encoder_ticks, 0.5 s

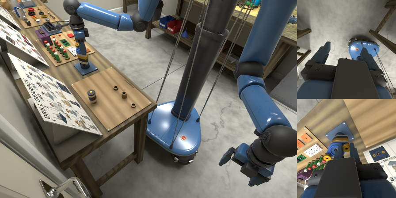R joints 44 13 96 0 -109 168, 391 -513 951, 0 0 -100, 52 85 0, 22. L joints 25 14 90 0 -104 -25, 476 404 924, 0 0 -100, 0 -100 0, 94. Torso joints 788. Base. Camera 832 242 1484, -56 -36 -75, -61 79 7
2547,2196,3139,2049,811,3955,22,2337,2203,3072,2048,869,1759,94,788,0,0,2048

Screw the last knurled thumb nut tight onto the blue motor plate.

2548,2195,3139,2049,810,3743,33,2337,2203,3072,2048,869,1759,94,788,0,0,2048
